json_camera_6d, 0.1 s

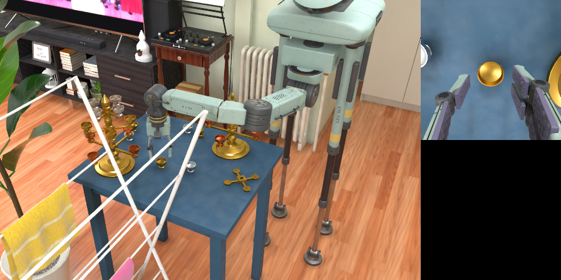R -191 48 1677, 0 83 56, -100 2 -4, 56. Base. Camera 1044, 0 -83 -56
{"arm": {"position": [-0.191, 0.048, 1.677], "rotation": [0.045, 0.555, -0.831, -0.999, 0.023, -0.038], "gripper": 0.056}, "base": [0.000, 0.000, 0.000]}

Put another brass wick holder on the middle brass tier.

{"arm": {"position": [-0.191, 0.066, 1.687], "rotation": [0.045, 0.557, -0.830, -0.999, 0.024, -0.038], "gripper": 0.057}, "base": [0.000, 0.000, 0.000]}
